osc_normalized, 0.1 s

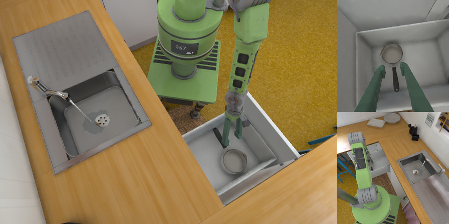R 610 314 765, 27 21 -94, 62 -78 0, 56. Camera 957 47 1788, -39 -7 -92, -16 99 -1

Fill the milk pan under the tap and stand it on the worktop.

[0.000, 0.000, -0.033, 0.000, 0.000, 0.000, 0.20]
